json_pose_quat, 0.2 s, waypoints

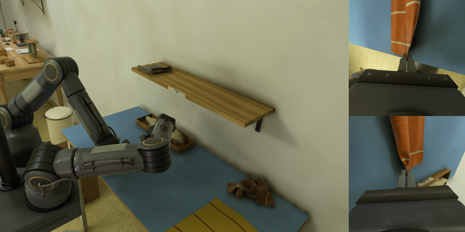R 549 -97 50, 8 50 -86, 0 87 50, 3. L 302 -99 48, 17 49 -86, 1 -87 -49, 3. Base. Camera -74 -911 784, 60 64 -48, 75 -66 6
{"right": {"position": [0.549, -0.097, 0.050], "rotation": [0.041, 0.010, 0.965, 0.258], "gripper": 0.003}, "left": {"position": [0.302, -0.099, 0.048], "rotation": [0.255, -0.963, 0.019, -0.082], "gripper": 0.003}, "base": [0.000, 0.000, 0.000]}

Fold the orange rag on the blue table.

{"right": {"position": [0.549, -0.118, 0.036], "rotation": [0.042, 0.012, 0.951, 0.306], "gripper": 0.000}, "left": {"position": [0.302, -0.119, 0.033], "rotation": [0.298, -0.951, 0.027, -0.082], "gripper": 0.001}}
